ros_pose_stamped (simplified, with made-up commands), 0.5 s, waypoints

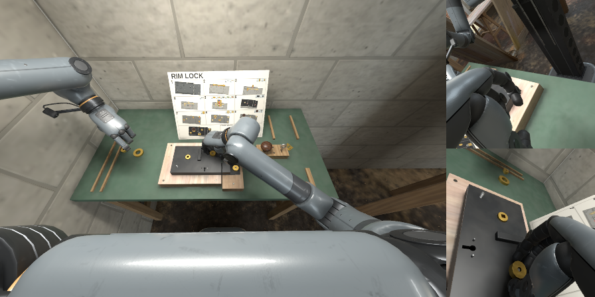R 442 37 928, 3 4 -100, 51 86 5, 23, tips 15 26 122, 25 66 124, 6 66 124, -13 42 58. L 438 354 1008, 0 0 -100, 56 83 0, 20, tips 17 -21 107, 26 -72 109, 6 -43 74, -13 -40 66. Base. Camera 121 -1 1453, 55 -1 -84, -1 -100 0
right_pose: {position: {x: 0.4421, y: 0.0372, z: 0.9277}, orientation: {x: 0.266, y: 0.964, z: 0.025, w: 0.009}}
right_gripper: {position: 0.0230}
right_thumb: {thumb_x: 0.0145, thumb_y: 0.0264, thumb_z: 0.1224}
right_index: {index_x: 0.0252, index_y: 0.0659, index_z: 0.1242}
right_middle: {middle_x: 0.0056, middle_y: 0.0661, middle_z: 0.1243}
right_ring: {ring_x: -0.0135, ring_y: 0.0421, ring_z: 0.0583}
left_pose: {position: {x: 0.4384, y: 0.3541, z: 1.0077}, orientation: {x: -0.295, y: -0.955, z: 0.001, w: 0.000}}
left_gripper: {position: 0.0204}
left_thumb: {thumb_x: 0.0170, thumb_y: -0.0210, thumb_z: 0.1074}
left_index: {index_x: 0.0263, index_y: -0.0724, index_z: 0.1092}
left_middle: {middle_x: 0.0056, middle_y: -0.0435, middle_z: 0.0744}
left_ring: {ring_x: -0.0131, ring_y: -0.0404, ring_z: 0.0664}
base: {forward: 0.0000, left: 0.0000, turn_left: 0.000}

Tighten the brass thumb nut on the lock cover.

right_pose: {position: {x: 0.4432, y: 0.0359, z: 0.9280}, orientation: {x: 0.067, y: 0.997, z: 0.025, w: 0.006}}
right_gripper: {position: 0.0222}
right_thumb: {thumb_x: 0.0149, thumb_y: 0.0261, thumb_z: 0.1231}
right_index: {index_x: 0.0253, index_y: 0.0650, index_z: 0.1241}
right_middle: {middle_x: 0.0056, middle_y: 0.0667, middle_z: 0.1243}
right_ring: {ring_x: -0.0136, ring_y: 0.0418, ring_z: 0.0596}
left_pose: {position: {x: 0.4380, y: 0.3550, z: 1.0077}, orientation: {x: -0.295, y: -0.955, z: 0.001, w: 0.000}}
left_gripper: {position: 0.0208}
left_thumb: {thumb_x: 0.0171, thumb_y: -0.0211, thumb_z: 0.1074}
left_index: {index_x: 0.0262, index_y: -0.0722, index_z: 0.1092}
left_middle: {middle_x: 0.0056, middle_y: -0.0435, middle_z: 0.0745}
left_ring: {ring_x: -0.0134, ring_y: -0.0407, ring_z: 0.0661}
base: {forward: 0.0001, left: 0.0000, turn_left: 0.000}
